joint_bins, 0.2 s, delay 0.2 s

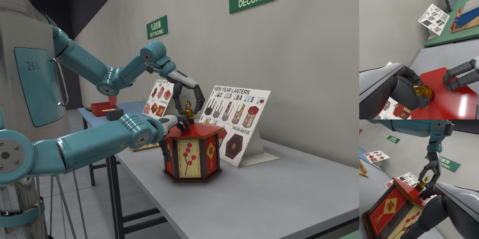R joints 20 11 -45 89 53 -21 -31, 455 86 148, 33 54 -78, 47 62 63, 96, tips 15 -12 123, 21 101 125, 4 106 126. L joints 41 34 -41 110 30 -84 38, 503 180 229, 0 0 -100, -99 13 0, 32, tips 16 -23 125, 21 -70 125, 4 -71 125. Torso joints 458. Base. Camera 451 -769 385, 2 98 -19, 100 -4 -7

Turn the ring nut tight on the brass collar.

128 128 128 128 127 128 128 229 128 128 128 128 128 128 128 128 128 130 118 127 122 114 111 146 19 128 128 128 128 128 128 128 128 128 128 128 128 128
